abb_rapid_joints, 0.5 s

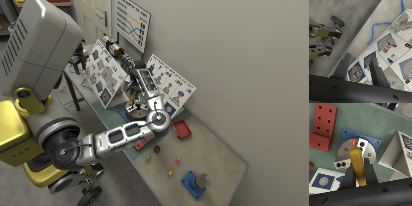R joints 107 26 -92 94 -74 94 40, 437 -78 219, 0 0 -100, -47 88 0, 17. L joints 109 73 -88 130 108 -102 -10, 309 270 212, 0 0 -100, 94 35 0, 43. Torso joints 428. Base. Camera 54 -445 820, 57 33 -75, 69 -69 21
T_ROB_R: MoveAbsJ [107.2,26.5,-92.5,94.5,-74.2,94.1,40.1], vmax, fine, tool0;
T_ROB_R: g_MoveTo 17.5;
T_ROB_L: MoveAbsJ [109.2,73.0,-88.0,130.5,107.6,-101.8,-9.9], vmax, fine, tool0;
T_ROB_L: g_MoveTo 42.9;
Set_torso [427.5];
Set_base [0.0,0.0,0.0];

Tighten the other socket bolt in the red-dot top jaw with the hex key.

T_ROB_R: MoveAbsJ [107.1,26.5,-92.9,94.8,-74.3,93.6,43.2], vmax, fine, tool0;
T_ROB_R: g_MoveTo 0.3;
Set_base [0.1,0.0,0.0];
